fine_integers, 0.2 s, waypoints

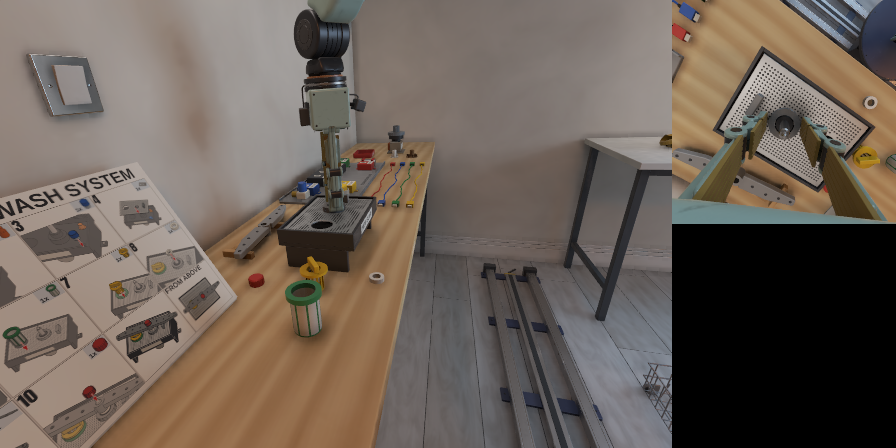R 676 -400 920, 0 0 -100, -44 90 0, 59. Base. Camera 426 307 1162, 31 -87 -39, -95 -30 -7
67559,-39956,92044,-7129,30569,-50,5855,0,0,0

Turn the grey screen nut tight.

67564,-39958,92032,-12201,28916,-42,5858,-2,-9,0
